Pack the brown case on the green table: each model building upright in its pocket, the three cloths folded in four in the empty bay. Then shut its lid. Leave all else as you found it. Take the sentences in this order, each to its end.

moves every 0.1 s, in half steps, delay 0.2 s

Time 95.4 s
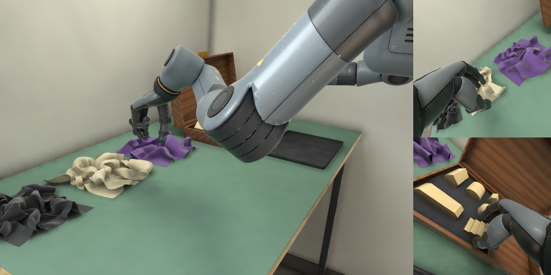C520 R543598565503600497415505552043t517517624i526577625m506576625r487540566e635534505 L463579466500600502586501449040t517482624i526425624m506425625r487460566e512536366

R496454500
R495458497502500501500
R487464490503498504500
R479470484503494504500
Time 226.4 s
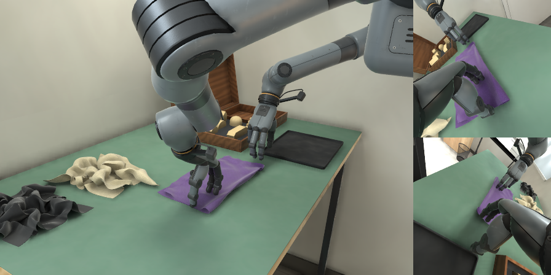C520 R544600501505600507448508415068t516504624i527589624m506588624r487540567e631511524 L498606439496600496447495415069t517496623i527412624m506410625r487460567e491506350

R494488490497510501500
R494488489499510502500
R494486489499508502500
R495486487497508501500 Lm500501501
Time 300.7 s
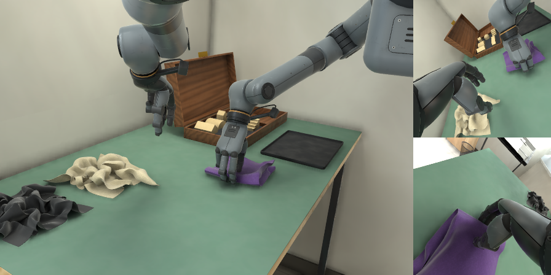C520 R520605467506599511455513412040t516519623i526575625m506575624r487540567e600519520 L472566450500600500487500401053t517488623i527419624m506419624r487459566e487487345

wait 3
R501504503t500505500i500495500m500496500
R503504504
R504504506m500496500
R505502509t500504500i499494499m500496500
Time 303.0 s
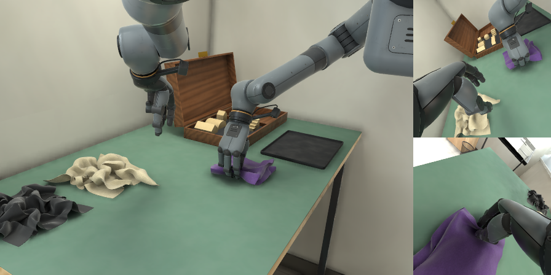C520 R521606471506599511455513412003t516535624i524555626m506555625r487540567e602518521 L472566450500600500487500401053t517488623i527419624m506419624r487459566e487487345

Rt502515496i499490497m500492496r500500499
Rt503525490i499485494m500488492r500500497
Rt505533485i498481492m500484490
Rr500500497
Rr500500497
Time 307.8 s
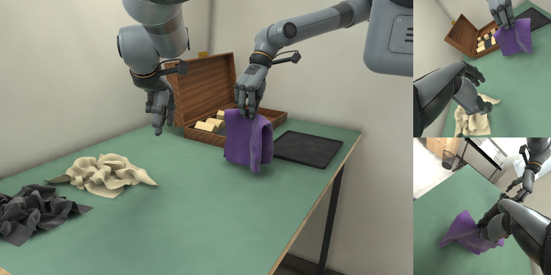C520 R531567488500600500439500420000t516537624i524552625m506553626r486543557e625492531 L472566450500600500487500401053t517488623i527419624m506419624r487459566e487487345

R510480525500516500500
R510480525500516500500
R509482522500514500500
R509486519500512500500
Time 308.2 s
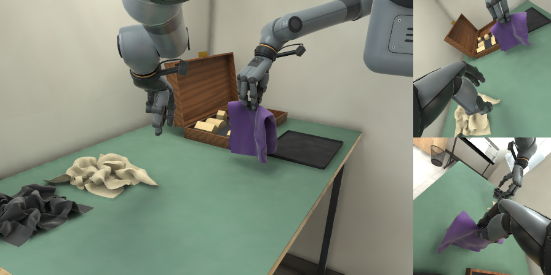C520 R533563493500600500430500428000t516537624i524552625m506553626r486543557e630486531 L472566450500600500487500401053t517488623i527419624m506419624r487459566e487487345

R507488514500508500500
R505492509500506500500
R502496505
hold
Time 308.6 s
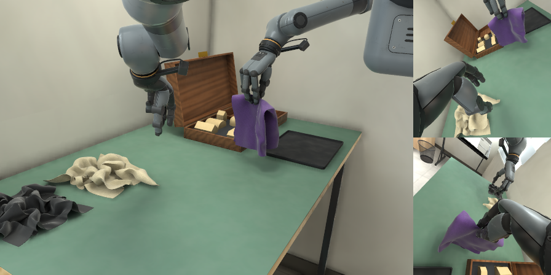C520 R535560497500600500424500435000t516537624i524552625m506553626r486543557e634481530 L472566450500600500487500401053t517488623i527419624m506419624r487459566e487487345

hold
hold
hold
hold
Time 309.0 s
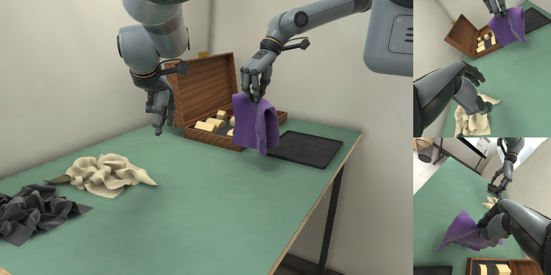C520 R535559498500600500423500436000t516537624i524552625m506553626r486543557e635480530 L472566450500600500487500401053t517488623i527419624m506419624r487459566e487487345

hold
hold
hold
hold
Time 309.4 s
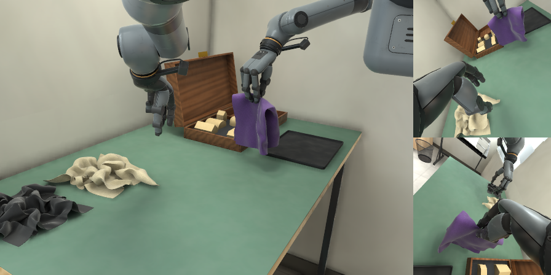C520 R535559498500600500423500436000t516537624i524552625m506553626r486543557e635480530 L472566450500600500487500401053t517488623i527419624m506419624r487459566e487487345

hold
hold
hold
hold
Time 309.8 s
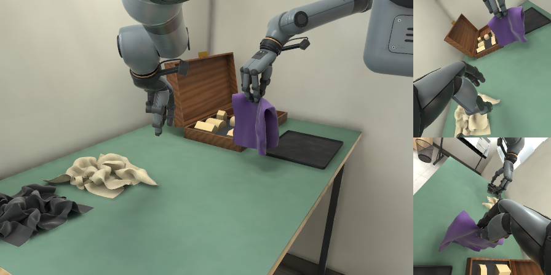C520 R535559498500600500423500436000t516537624i524552625m506553626r486543557e635480530 L472566450500600500487500401053t517488623i527419624m506419624r487459566e487487345

hold
hold
hold
hold
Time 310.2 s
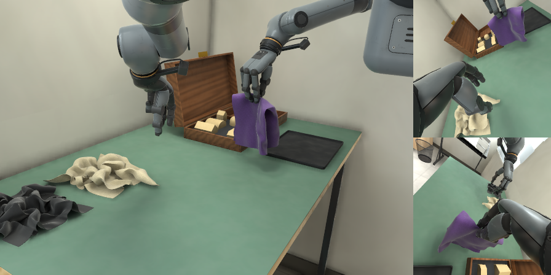C520 R535559498500600500423500436000t516537624i524552625m506553626r486543557e635480530 L472566450500600500487500401053t517488623i527419624m506419624r487459566e487487345

hold
R505498509500504500500
R513498519500510500500
R521496530500514500500
R529496538500518500500
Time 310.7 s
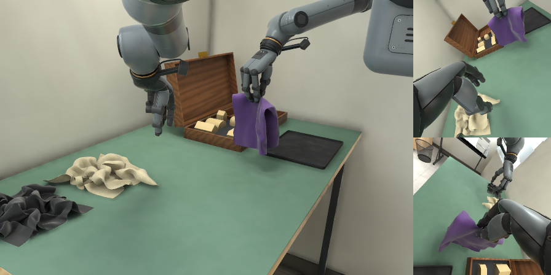C520 R535559499500600500423500437000t516537624i524552625m506553626r486543557e635480530 L472566450500600500487500401053t517488623i527419624m506419624r487459566e487487345

R534494549500522500500
R541494559500526500500
R545492565500530500500
R545492568500530500500
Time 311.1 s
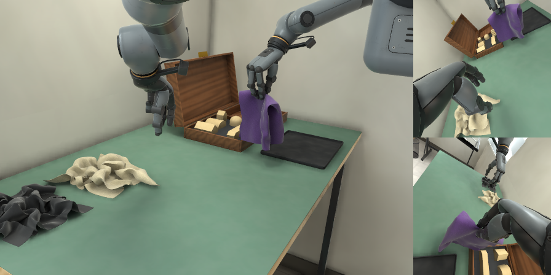C520 R541558507500600500415500447000t516537624i524552625m506553626r486543557e641472528 L472566450500600500487500401053t517488623i527419624m506419624r487459566e487487345

R547492569502530501500
R545492568502530501500
R547492569500530500500
R547494569500530500500
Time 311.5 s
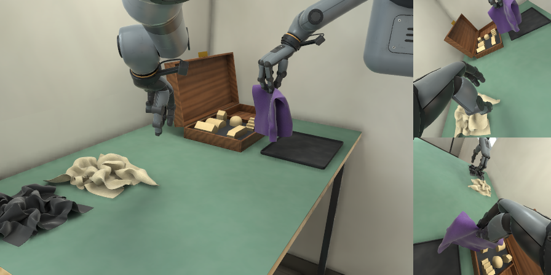C520 R551557522500600500405500468000t515537624i524552625m506553626r486543557e647459522 L472566450500600500487500401053t517488623i527419624m506419624r487459566e487487345

R545496568500530500500
R545496570501530498500
R542498571501532498500
R539502572502530501500
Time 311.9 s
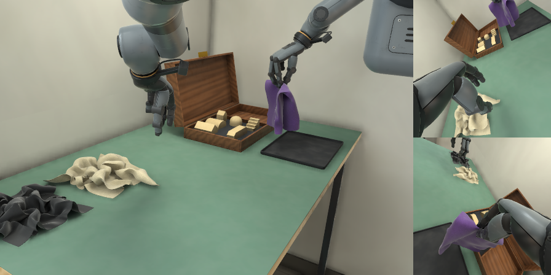C520 R560556537500600500400500490000t515537624i524552625m506553626r486543557e649451518 L472566450500600500487500401053t517488623i527419624m506419624r487459566e487487345

R539506572502530501500
R539504572500530500500
R541506572500530500500
R537504571502530501500
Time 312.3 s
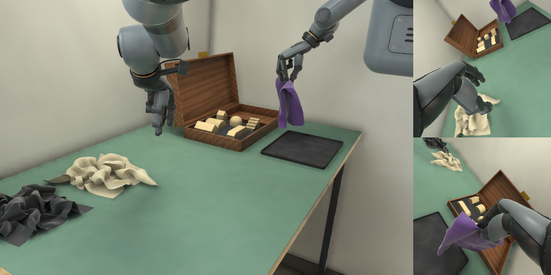C520 R569557552500600500401500514000t515537624i524552625m506553626r486543557e650449516 L472566450500600500487500401053t517488623i527419624m506419624r487459566e487487345

R538504569503530499500
R536504564501528498500
R531504557500524500500
R524502547502520501500
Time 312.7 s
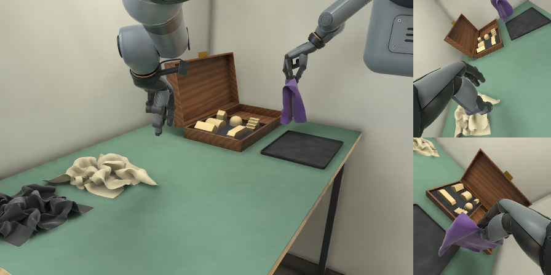C520 R577558568500600500407500536000t515537624i524552625m506553626r486543557e650450517 L472566450500600500487500401053t517488623i527419624m506419624r487459566e487487345

R519502535502514501500
R516500523500510500500
R509498513
hold
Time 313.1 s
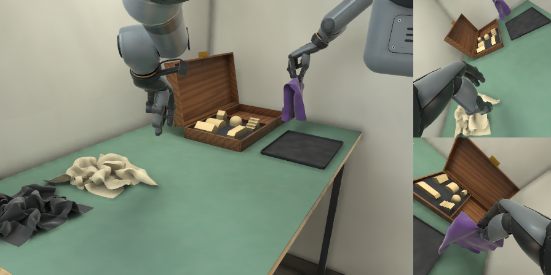C520 R582559578500600500413500550000t515537624i524552625m506553626r486543557e649452518 L472566450500600500487500401053t517488623i527419624m506419624r487459566e487487345

hold
hold
hold
hold
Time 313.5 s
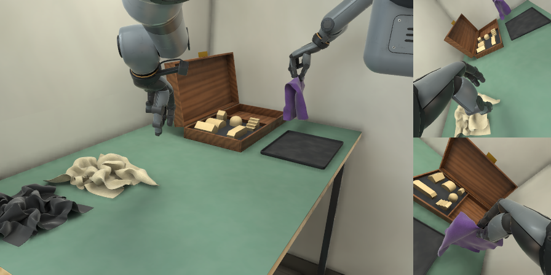C520 R583559580500600500414500552000t515537624i524552625m506553626r486543557e649452518 L472566450500600500487500401053t517488623i527419624m506419624r487459566e487487345

hold
Re502502496 L500506500e500506500
Re503506493 L500514500e500514500
R500498500e504508491 L500520500e500522500
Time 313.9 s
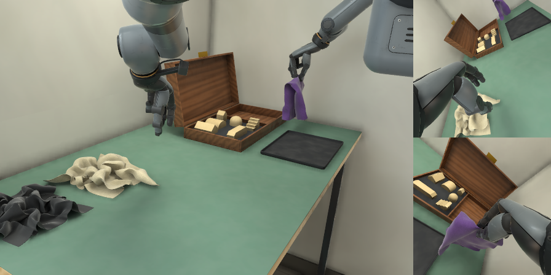C520 R583559580500600500414500552000t515537624i524552625m506553626r486543557e649452518 L472566450500600500487500401053t517488623i527419624m506419624r487459566e487487345

Re503508488 L500526500e500526500
R501498498500502500500e504512486 L501532498e500532500
Re505516485 L500536500e500536500
Re505520485 L498538499e500538500
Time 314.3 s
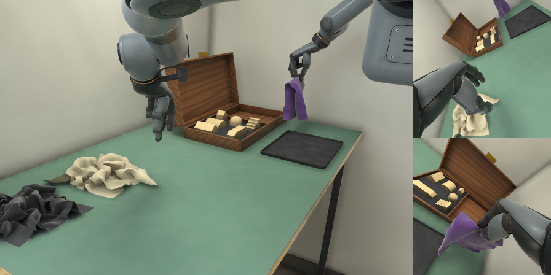C520 R583559580500600500414500551000t515537624i524552625m506553626r486543557e650454516 L472570450500600500487500401053t517488623i527419624m506419624r487459566e487491345

Re505522485 L500538500e500540500
Re507522486 L500538500e501540498
Re507522486 L500536500e500538500
R498500499e506522487 L501534498e500534500
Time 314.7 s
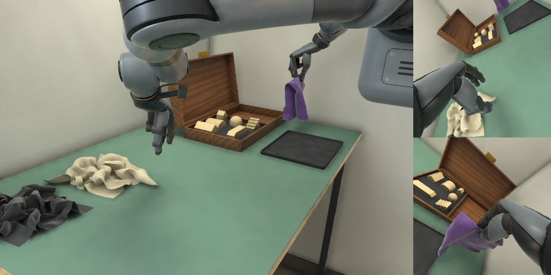C520 R583559580500600500415500552000t515537624i524552625m506553626r486543557e651458513 L472579450500600500487500401053t517488623i527419624m506419624r487459566e487499345

Re505520489 L501528498e500528500
Re504516491 L500522500e500522500
R500500500 L500516500e500518500
L500510500
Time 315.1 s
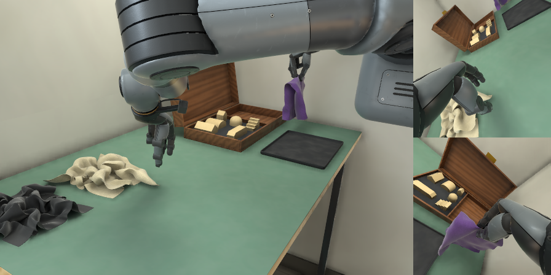C520 R583559580500600500415500552000t515537624i524552625m506553626r486543557e652462510 L472586450500600500487500401053t517488623i527419624m506419624r487459566e487507345

hold
hold
hold
hold
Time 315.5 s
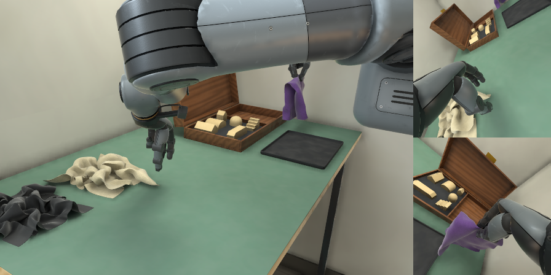C520 R583559580500600500415500552000t515537624i524552625m506553626r486543557e652464509 L472588450500600500487500401053t517488623i527419624m506419624r487459566e487509345

R497504501
R492508503
R488512507
R484516510
R479520512
